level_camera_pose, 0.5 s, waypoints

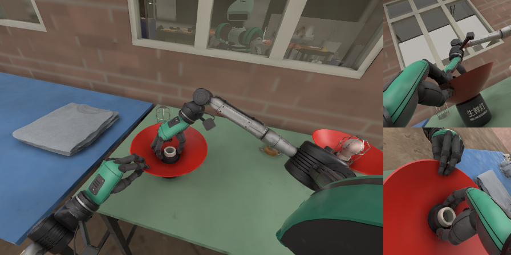R -39 396 379, 1 100 0, -95 1 -30, 49, tips 14 16 124, 25 80 125, 6 79 125, -9 40 62, -21 39 56. L -108 372 290, 60 38 70, -17 92 -35, 0, tips 15 -42 123, 24 -51 125, 6 -54 124, -10 -43 56, -22 -42 51. Base. Head -32 28. Camera 488, 5 60 80, 100 -9 0
R490599345501600500405501470049t500500500i500500500m500500500r500500500l500500500 L473593323560538570483592465000t500500500i500500500m500500500r500500500l500500500 B500500500 E500500

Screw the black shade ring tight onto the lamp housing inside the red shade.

R490600345501600499408501538034t506548481i496473493m500475491r500500496l500501497 L473593323560537570483592466000t508463478i492526484m498521486
